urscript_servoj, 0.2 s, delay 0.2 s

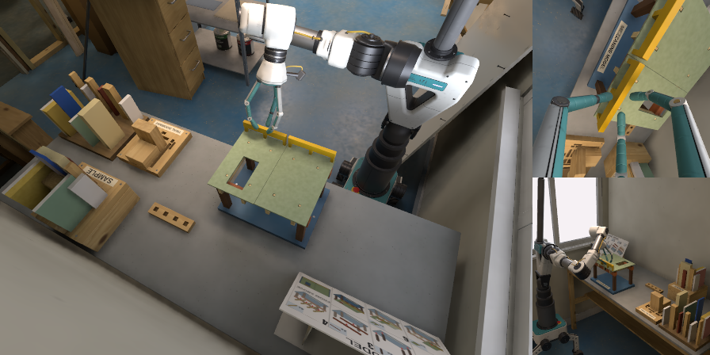R joints 114 89 -71 120 -83 102 -152, 427 -379 264, 38 1 -93, 92 6 38, 35, tips 0 -24 199, 20 12 199, -20 12 199. Torso joints 252. Base. Camera 918 -46 927, -43 -30 -85, -51 86 -5
servoj([1.9979, 1.5596, -1.2402, 2.0955, -1.4399, 1.7760, -2.6507])
rq_move(205)
set_thumb([0.000, -0.024, 0.199])
set_index([0.020, 0.012, 0.199])
set_middle([-0.020, 0.012, 0.199])
set_torso([0.252])
set_base([0.000, 0.000, 0.0000])

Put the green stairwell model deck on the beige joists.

servoj([2.0921, 1.4866, -1.1142, 2.0158, -1.3499, 1.9800, -2.6234])
set_base([0.000, 0.000, -0.0001])
